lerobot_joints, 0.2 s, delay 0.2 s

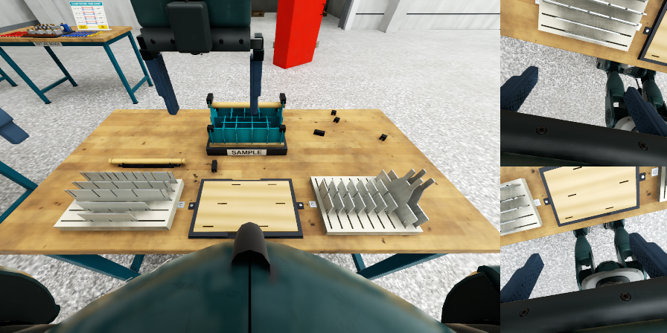R joints 126 5 -88 87 -54 97 -96, 348 55 378, 0 0 -100, 0 -100 0, 110. L joints 14 117 8 112 123 -100 23, 311 402 353, 0 0 -100, 0 -100 0, 110. Torso joints 441. Base. Head 0 48. Camera 108 0 507, 67 0 -74, 0 -100 0
{"right_j1.pos": 126.0, "right_j2.pos": 5.4, "right_j3.pos": -88.0, "right_j4.pos": 86.5, "right_j5.pos": -54.3, "right_j6.pos": 96.8, "right_j7.pos": -96.1, "right_grip.pos": 100, "left_j1.pos": 14.0, "left_j2.pos": 116.9, "left_j3.pos": 7.9, "left_j4.pos": 112.0, "left_j5.pos": 123.4, "left_j6.pos": -99.6, "left_j7.pos": 23.5, "left_grip.pos": 100, "t1.pos": 441.0, "forward.pos": 0.0, "left.pos": 0.0, "turn_left.pos": 0.0, "pan.pos": -0.1, "tilt.pos": 48.0}

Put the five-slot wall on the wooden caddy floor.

{"right_j1.pos": 126.1, "right_j2.pos": 5.4, "right_j3.pos": -88.0, "right_j4.pos": 86.4, "right_j5.pos": -54.3, "right_j6.pos": 96.9, "right_j7.pos": -96.1, "right_grip.pos": 100, "left_j1.pos": 20.9, "left_j2.pos": 112.8, "left_j3.pos": -0.8, "left_j4.pos": 111.6, "left_j5.pos": 119.7, "left_j6.pos": -99.2, "left_j7.pos": 14.0, "left_grip.pos": 100, "t1.pos": 440.4, "forward.pos": 0.0, "left.pos": -0.1, "turn_left.pos": 0.0, "pan.pos": -0.1, "tilt.pos": 48.0}
